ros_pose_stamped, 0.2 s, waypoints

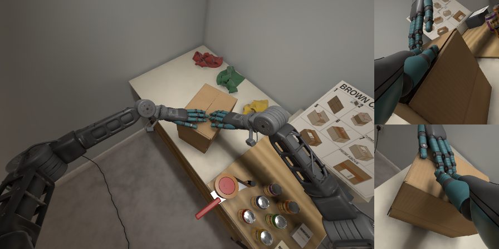R 529 -116 1006, -3 -6 -100, 58 81 -7, 30, tips 56 104 74, 27 144 97, 5 155 100, -18 145 97. L 552 74 960, 9 -31 -95, -25 92 -32, 34, tips 55 -104 74, 27 -148 91, 5 -159 95, -17 -148 92. Base. Head 10 62. Camera 224 11 1599, 46 8 -88, 17 -98 0
right_pose: {position: {x: 0.5287, y: -0.1164, z: 1.0060}, orientation: {x: -0.305, y: -0.952, z: 0.033, w: 0.008}}
right_gripper: {position: 0.0302}
right_thumb: {thumb_x: 0.0556, thumb_y: 0.1039, thumb_z: 0.0744}
right_index: {index_x: 0.0267, index_y: 0.1435, index_z: 0.0968}
right_middle: {middle_x: 0.0046, middle_y: 0.1545, middle_z: 0.1000}
right_ring: {ring_x: -0.0182, ring_y: 0.1452, ring_z: 0.0968}
left_pose: {position: {x: 0.5521, y: 0.0744, z: 0.9599}, orientation: {x: -0.130, y: 0.978, z: -0.159, w: 0.027}}
left_gripper: {position: 0.0341}
left_thumb: {thumb_x: 0.0551, thumb_y: -0.1042, thumb_z: 0.0741}
left_index: {index_x: 0.0269, index_y: -0.1479, index_z: 0.0910}
left_middle: {middle_x: 0.0049, middle_y: -0.1588, middle_z: 0.0947}
left_ring: {ring_x: -0.0171, ring_y: -0.1484, ring_z: 0.0919}
base: {forward: 0.0000, left: 0.0000, turn_left: 0.000}
head: {pan: 0.174, tilt: 1.082}

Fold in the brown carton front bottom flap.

right_pose: {position: {x: 0.5242, y: -0.1207, z: 0.9967}, orientation: {x: -0.309, y: -0.949, z: 0.060, w: 0.022}}
right_gripper: {position: 0.0152}
right_thumb: {thumb_x: 0.0552, thumb_y: 0.1040, thumb_z: 0.0744}
right_index: {index_x: 0.0267, index_y: 0.1434, index_z: 0.0969}
right_middle: {middle_x: 0.0016, middle_y: 0.1355, middle_z: 0.1180}
right_ring: {ring_x: -0.0180, ring_y: 0.1458, ring_z: 0.0971}
left_pose: {position: {x: 0.5494, y: 0.0770, z: 0.9487}, orientation: {x: -0.136, y: 0.981, z: -0.137, w: 0.019}}
left_gripper: {position: 0.0185}
left_thumb: {thumb_x: 0.0562, thumb_y: -0.1042, thumb_z: 0.0741}
left_index: {index_x: 0.0265, index_y: -0.1434, index_z: 0.0970}
left_middle: {middle_x: 0.0039, middle_y: -0.1497, middle_z: 0.1057}
left_ring: {ring_x: -0.0202, ring_y: -0.1400, ring_z: 0.1012}
base: {forward: -0.0001, left: -0.0001, turn_left: 0.000}
